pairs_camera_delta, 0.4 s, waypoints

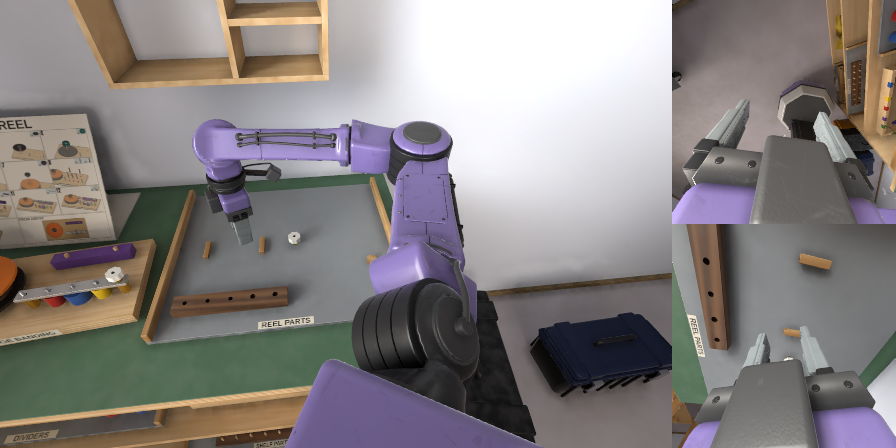R -205 13 693, -1 72 70, -48 -62 63, 45. L -456 449 175, 0 72 70, 39 -64 66, 94. Base. Head -67 44. Camera 1393, 0 -72 -70

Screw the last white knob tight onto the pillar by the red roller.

R: position x=+101 y=-11 z=+51 rotation rx=-0.1 ry=-13.6 rz=-13.7 | L: position x=+0 y=+0 z=+0 rotation rx=+0.0 ry=-0.1 rz=+0.1 | base forward=+0 left=+0 turn_left=+0.0 | head pan=+0.2 tilt=+0.0
